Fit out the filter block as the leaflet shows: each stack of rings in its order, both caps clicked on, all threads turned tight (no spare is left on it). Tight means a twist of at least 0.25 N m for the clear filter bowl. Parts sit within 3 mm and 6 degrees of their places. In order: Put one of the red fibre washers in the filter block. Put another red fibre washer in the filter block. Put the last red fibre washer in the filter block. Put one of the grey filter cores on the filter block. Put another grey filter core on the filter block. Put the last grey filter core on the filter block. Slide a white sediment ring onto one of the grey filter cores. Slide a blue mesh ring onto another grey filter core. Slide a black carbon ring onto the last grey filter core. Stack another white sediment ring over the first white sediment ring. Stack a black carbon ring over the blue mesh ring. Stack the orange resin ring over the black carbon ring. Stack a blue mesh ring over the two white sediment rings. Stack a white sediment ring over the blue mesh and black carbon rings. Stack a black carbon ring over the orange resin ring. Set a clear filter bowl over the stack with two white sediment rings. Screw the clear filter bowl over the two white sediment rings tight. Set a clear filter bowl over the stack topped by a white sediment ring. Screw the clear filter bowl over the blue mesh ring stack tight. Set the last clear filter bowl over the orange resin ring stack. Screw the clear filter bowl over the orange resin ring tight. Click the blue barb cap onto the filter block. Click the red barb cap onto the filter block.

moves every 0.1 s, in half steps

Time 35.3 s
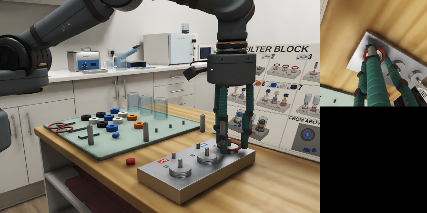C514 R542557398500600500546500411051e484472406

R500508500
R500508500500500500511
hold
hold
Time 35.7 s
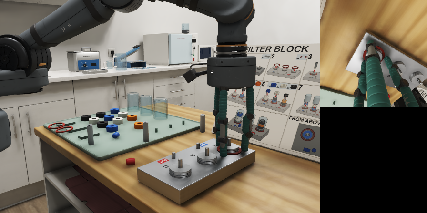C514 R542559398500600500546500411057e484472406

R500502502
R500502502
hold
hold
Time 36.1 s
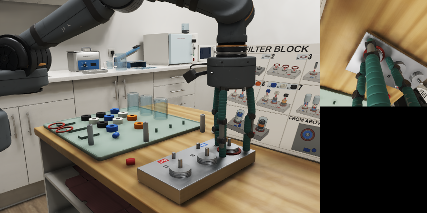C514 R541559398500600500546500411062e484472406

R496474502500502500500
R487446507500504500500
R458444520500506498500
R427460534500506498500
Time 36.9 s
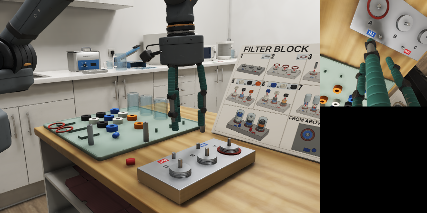C514 R514547411503600501538499407063e459456416

R402500547500508502500
R402500547498508502500
R402500547498508500500
R402500549500508500500
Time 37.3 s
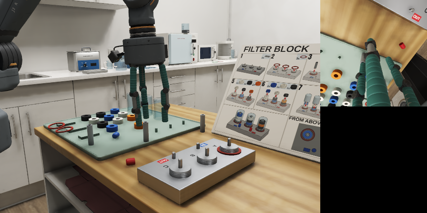C514 R493547422505600500532499405063e439448423

R402498547500508502500
R404500546500508502500
R404500548500508500500
R402500549500508500500
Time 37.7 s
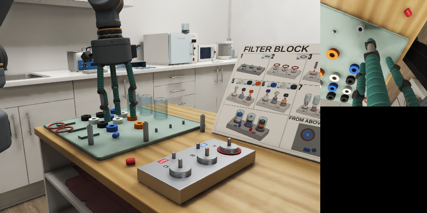C514 R471547432506600500526499403063e420443427

R402500547500508502500
R404500548502506502500
R404500548502506500500
R402500549500508500500
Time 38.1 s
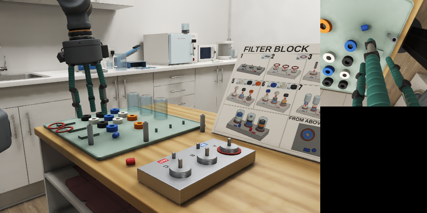C514 R450547442507600500520499402063e402439428

R402500549500508500500
R404504548502508500500
R408514546502506500500
R417526541502506502500
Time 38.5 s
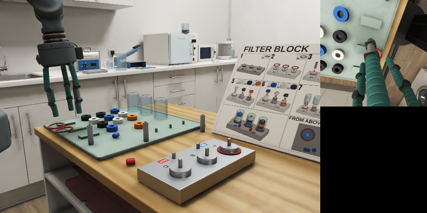C514 R429549452508600500515499401063e387437427

R444540529502506502500
R471546515
R490530505500502502500
R498510502
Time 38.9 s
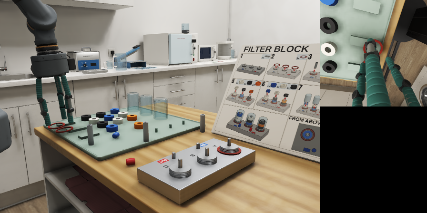C514 R424557455508600500512499401063e388439430

R500500500502500500500
hold
hold
R508508495
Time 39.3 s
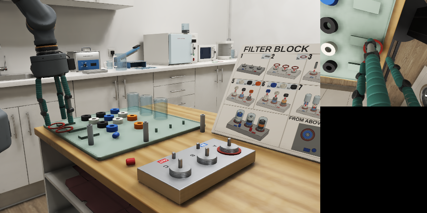C514 R424557455508600501512500401063e388439430

R513518491500500498500
R509522493
R504522498
R502520500
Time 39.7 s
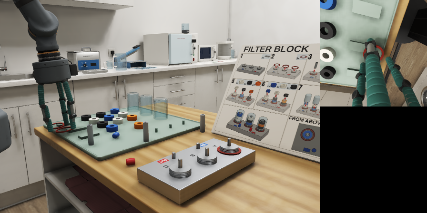C514 R425561454508600501512500401063e391440432

R502518500
R500510500
hold
R500500500
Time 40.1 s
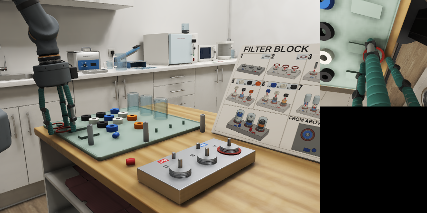C514 R425563454509600501512500401063e393441433

R500500502502500500485
hold
hold
R500500498
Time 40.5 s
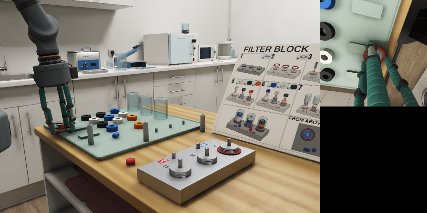C514 R426563454509600501512500401052e393441433

hold
hold
hold
hold
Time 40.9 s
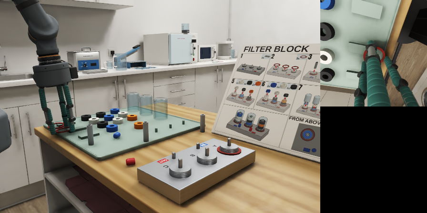C514 R426563454509600501512500401051e393441433

R504472498e480494482
R511444491498500502500e467486469
R532434475
R557440461
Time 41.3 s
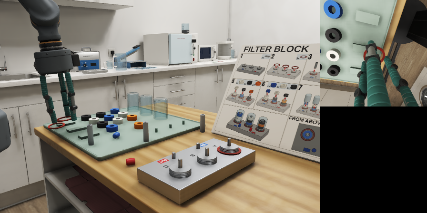C514 R430552450508600501513500401051e388439428

R576456449498500502500
R585470443498500502500
R589482438
R589490438498500502500
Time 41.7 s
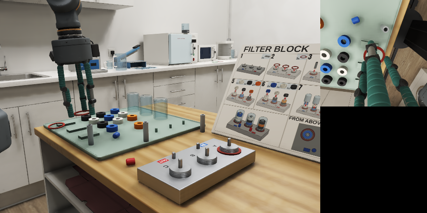C514 R448546438506600501513501401051e396438426

R589496438
R589500438
R587500438498502500500
R587498438
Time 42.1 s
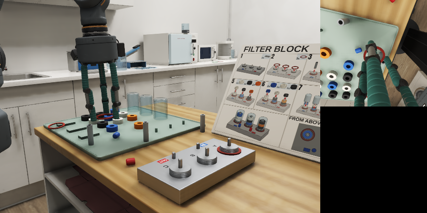C514 R468546425504600501512500401051e413440425

R587498440500500500500e575524480
R587500440500500500500
R585500439498500500500
R587500440
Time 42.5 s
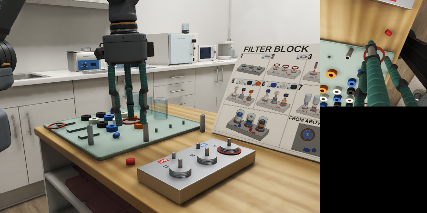C514 R487545412502600500512500401051e430445420

R589500440500500500500
R587498440500500500500
R587498440
R587500440500500500500
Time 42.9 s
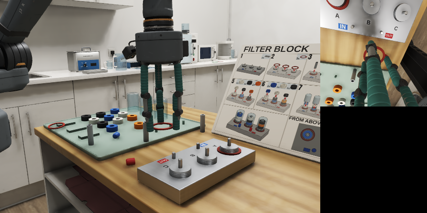C514 R506545399501600500512500401051e449451413

R587500440
R585504441
R578516447500500498500
R565528456
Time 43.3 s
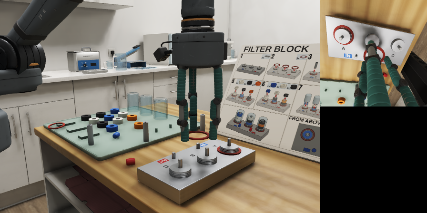C514 R524547387499600500512500401051e467459404

R538538475500500498500e535538481
R511540493500500498500
R498526502
hold
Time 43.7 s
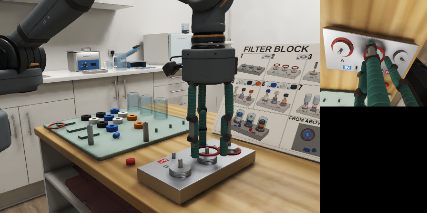C514 R527554385500600500512500401051e472465401

R500500502
hold
hold
R500504500
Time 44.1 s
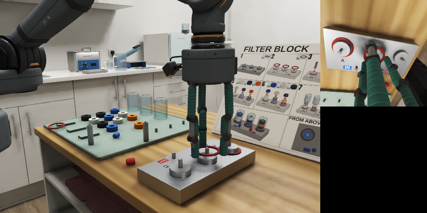C514 R527554385500600500512500401051e472465401

R500508500
R500508502
R500508502
R500508502
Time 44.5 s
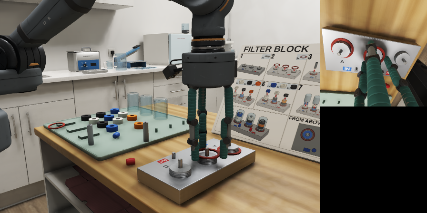C514 R527556385500600500512500401051e473466401

R500510500
R500510500
R500508500
R500508500
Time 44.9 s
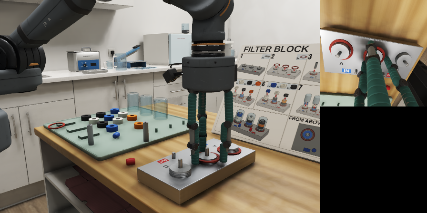C514 R527558385500600500512500401051e473467401

R500508500500500500511
R500506500
hold
hold
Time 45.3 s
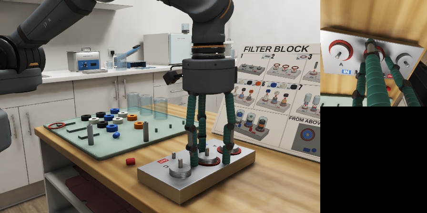C514 R527559385500600500512500401062e473467401

hold
hold
R496474502
R487448509500498500500
R464444527500494500500
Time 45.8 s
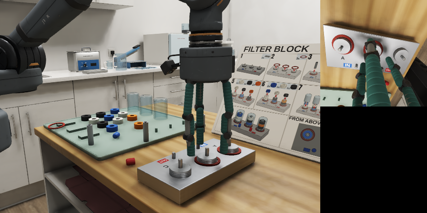C514 R525552386500600500513500401062e471464402

R438458545502492500503
R421476557502490500503
R415488559500490500500
R415496559500492500500
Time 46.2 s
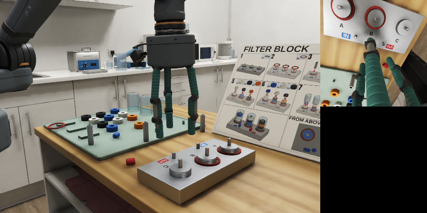C514 R508547399502600501520501402065e455454410

R413500562502492502500
R413500562502490502500
R415500561502490502500
R415500561502492502500
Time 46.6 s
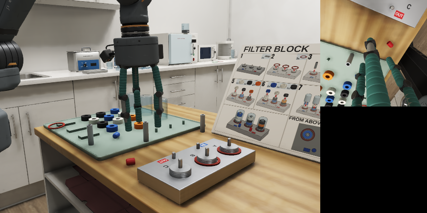C514 R489547412502600503527502404065e438447418

R415500559500492502500
R413500562500490502500e422484525
R413500562502490502500
R413498560502492500500
